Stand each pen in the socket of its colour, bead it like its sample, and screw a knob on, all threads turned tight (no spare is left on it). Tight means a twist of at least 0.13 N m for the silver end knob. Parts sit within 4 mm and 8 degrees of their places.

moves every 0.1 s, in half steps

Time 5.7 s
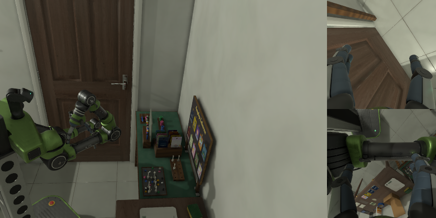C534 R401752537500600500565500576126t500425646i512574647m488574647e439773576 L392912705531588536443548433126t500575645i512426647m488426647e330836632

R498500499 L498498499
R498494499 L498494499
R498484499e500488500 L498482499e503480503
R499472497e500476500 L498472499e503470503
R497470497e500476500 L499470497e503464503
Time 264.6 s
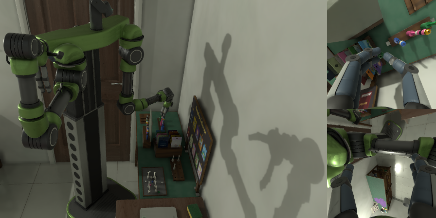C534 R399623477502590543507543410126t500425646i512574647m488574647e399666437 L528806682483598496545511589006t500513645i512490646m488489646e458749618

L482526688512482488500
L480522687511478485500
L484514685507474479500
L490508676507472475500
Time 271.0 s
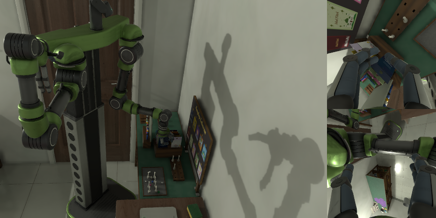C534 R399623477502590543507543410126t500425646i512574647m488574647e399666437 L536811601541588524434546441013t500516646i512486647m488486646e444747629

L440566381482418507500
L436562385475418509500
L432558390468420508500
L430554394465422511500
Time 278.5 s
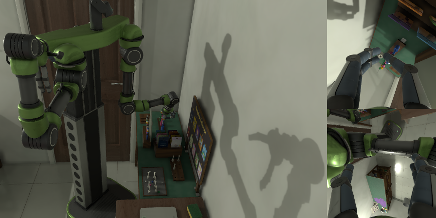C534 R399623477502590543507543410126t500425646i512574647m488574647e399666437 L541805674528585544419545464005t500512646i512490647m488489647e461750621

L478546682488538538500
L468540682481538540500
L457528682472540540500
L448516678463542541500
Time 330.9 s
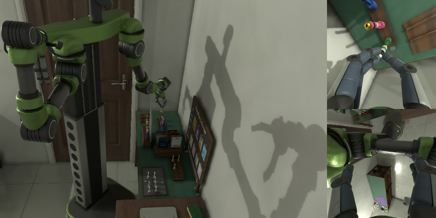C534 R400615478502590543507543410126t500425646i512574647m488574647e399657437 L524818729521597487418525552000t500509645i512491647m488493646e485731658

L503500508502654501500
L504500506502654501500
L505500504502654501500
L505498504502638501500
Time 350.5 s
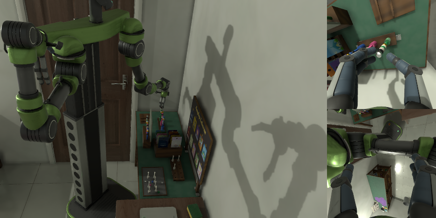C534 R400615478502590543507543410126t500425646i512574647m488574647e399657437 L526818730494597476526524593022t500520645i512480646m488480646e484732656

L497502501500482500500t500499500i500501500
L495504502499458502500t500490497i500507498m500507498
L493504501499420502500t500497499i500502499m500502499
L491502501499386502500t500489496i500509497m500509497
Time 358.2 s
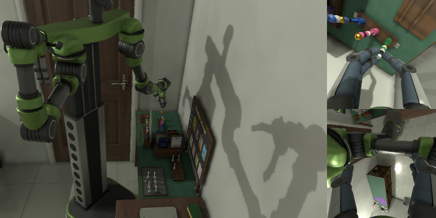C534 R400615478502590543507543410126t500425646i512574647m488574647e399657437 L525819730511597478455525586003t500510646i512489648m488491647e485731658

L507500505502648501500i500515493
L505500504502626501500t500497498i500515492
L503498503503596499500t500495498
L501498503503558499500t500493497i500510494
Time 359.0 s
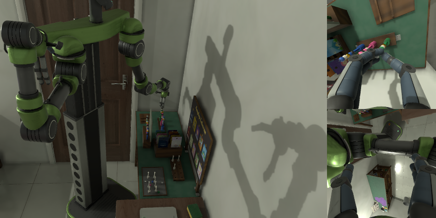C534 R400615478502590543507543410126t500425646i512574647m488574647e399657437 L526818730494597477525524594000t500509646i512496645m488489648e484732656

Lt500501500i500477507
Li500476506
Li500483505m500504498
Li500496501m500502499
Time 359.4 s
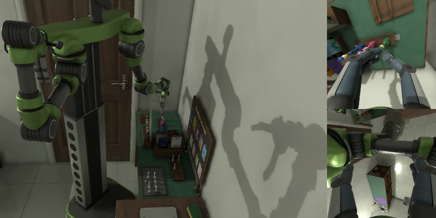C534 R400614478502590543507543410126t500425646i512574647m488574647e399657437 L526818731494597477525524594002t500509646i512492646m488488648e484732657

Lt500501500i500502499m500499500
Lt500503500i500500499m500497500
Lt500504500i500497500m500495500
Lt500505501i500494501m500493501
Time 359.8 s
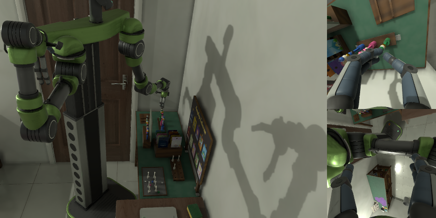C534 R400615478502590543507543410126t500425646i512574647m488574647e399657437 L526819730494597477525524594004t500512646i512494644m488488646e484732656

Lt500510500i500485502m500487501
Lt500508500i500483502m500488500
Lt500505499i500482502m500489500
Li500483503m500491500
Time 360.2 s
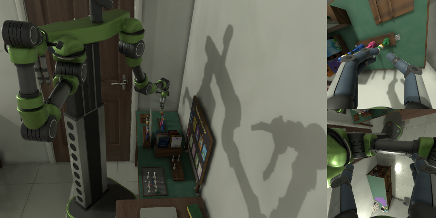C534 R400614478502590543507543410126t500425646i512574647m488574647e399657437 L526819731494597477525524594021t500520646i512485644m488480646e484732657

Li500483504
Li500484504
Li500484504m500495501
Li500483504
hold
Lt500499500i500482504m500496501
Lm500497501
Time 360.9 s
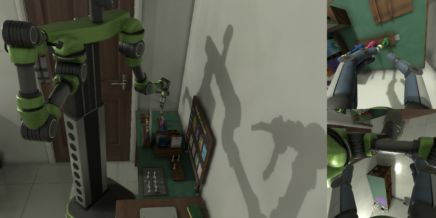C534 R400614478502590543507543410126t500425646i512574647m488574647e399657437 L526819731494597477525524594023t500520645i512482645m488478647e484732657

L495500491499496502500t500498501i500492504m500501501
L493502486497480501500t500496499i500497501m500503499
L490502483497458501500t500487495i500507499m500511497
L488502482498420499500t500501500i500497502m500502500
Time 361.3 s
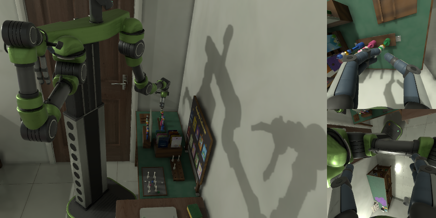C534 R400614478502590543507543410126t500425646i512574647m488574647e399657437 L525819730496597476514525596007t500512643i512491643m488485645e484732656

L488502488498388499500t500504501i500492504
L489502491500362500500i500487505
L488502493500350500500t500502501i500483507m500497501
L489502491500346500500i500481507
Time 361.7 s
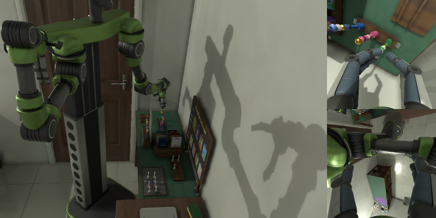C534 R399614478502590543507543410126t500425646i512574647m488574647e399657437 L524818729514597479448525582014t500518645i512493643m488483647e484732656

L491504490499344502500i500479507
L495504487499344502500i500477507
L499504487499344502500i500476507m500499500
L500504489499344502500i500481504
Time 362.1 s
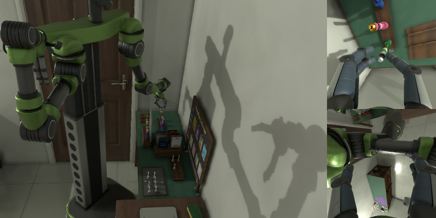C534 R399615478502590543507543410126t500425646i512574647m488574647e399657437 L524819727525597493407526526023t500518645i512475650m488482647e485732657

L499500493499346502500i500503498
L499500493499346502500i500511497m500501500
L499498493497346501500i500512497
L501498494497346501500
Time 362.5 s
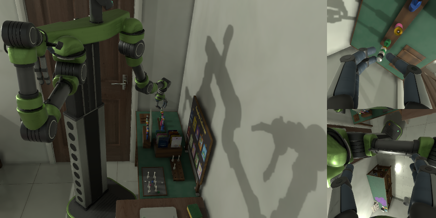C534 R399614478502590543507543410126t500425646i512574647m488574647e399657437 L524819726520597516425526439020t500518645i512480647m488482647e485731658

L502498494497346501500
L506500496497348501500
L508500497498348499500
L507500499498346499500
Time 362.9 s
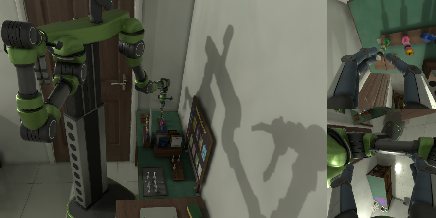C534 R400615478502590543507543410126t500425646i512574647m488574647e399657437 L525819726502597526494526404019t500518645i512482647m488483647e485731659

L506500501498346499500
L506498502498346499500
L507498505498346499500
L506498507499346497500
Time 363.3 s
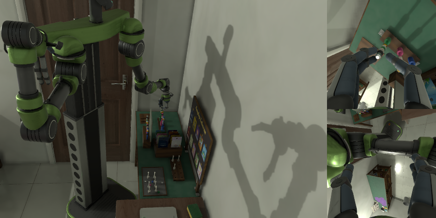C534 R399615478502590543507543410126t500425646i512574647m488574647e399657437 L526819727482597518567526431019t500518645i512482647m488483647e484731658

L503500508501346498500
L501500509501346498500
L501500509501346498500
L500500511501346498500
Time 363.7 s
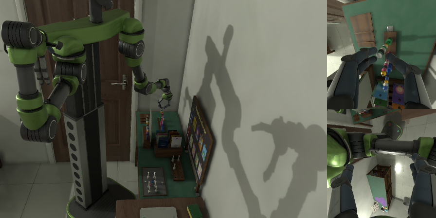C534 R400615478502590543507543410126t500425646i512574647m488574647e399657437 L526819727474597499596526504019t500518645i512482647m488483647e483732657

L498500510501352498500
L499500508501376498500
L499500506501404498500
L500500504501442498500
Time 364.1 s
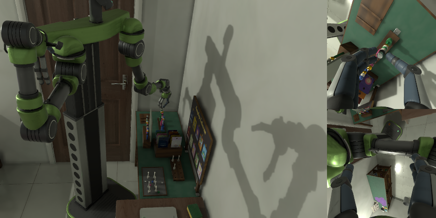C534 R400615478502590543507543410126t500425646i512574647m488574647e399657437 L526819728480597484574525562019t500518645i512482647m488483647e483733656

L499500502501470498500
hold
hold
hold
hold
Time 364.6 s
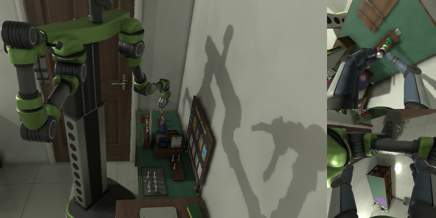C534 R400615478502590543507543410126t500425646i512574647m488574647e399657437 L526819728483597483569525569019t500518645i512482647m488483647e483733655

Lt500492500i500508500m500509500
Lt500491500i500510500
hold
Lt500495500i500506499m500504499
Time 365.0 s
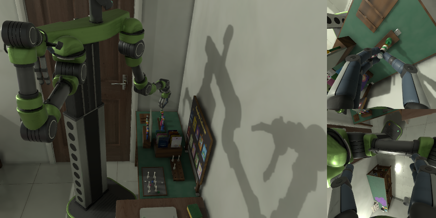C534 R400615478502590543507543410126t500425646i512574647m488574647e399657437 L526819728483597483569525568005t500512646i512488648m488491647e483733655

Lt500494499i500509497
Lt500492498i500511496
Lt500491497i500514495
Lt500490496i500515494
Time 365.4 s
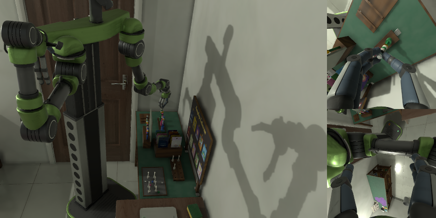C534 R400615478502590543507543410126t500425646i512574647m488574647e399657437 L526819728483597483569525568001t500510646i512490648m488492647e483733655

Lt500490495i500517492
Li500517491
Lt500490494
Lt500491495i500516491m500501500
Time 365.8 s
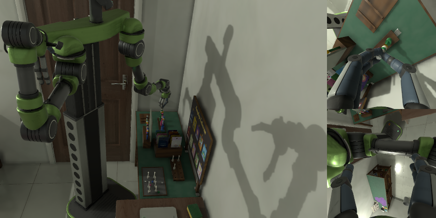C534 R400614478502590543507543410126t500425646i512574647m488574647e399657437 L526819728483597483569525568000t500508644i512494646m488491647e483733655

hold
hold
L498498499500516500500
L499498497500536500500
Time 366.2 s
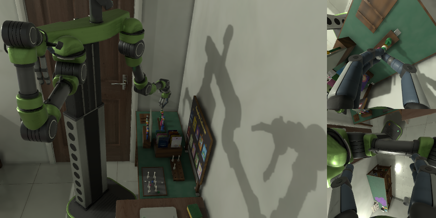C534 R400614478502590543507543410126t500425646i512574647m488574647e399657437 L526819728482597483571525566000t500507644i512502641m488491647e483733655

L500500496500572500500
L499500493500600500500t500503503i500487507
L499500491500622500500t500505504i500483508m500502499
L499500491500632500500t500504503i500481508m500503498
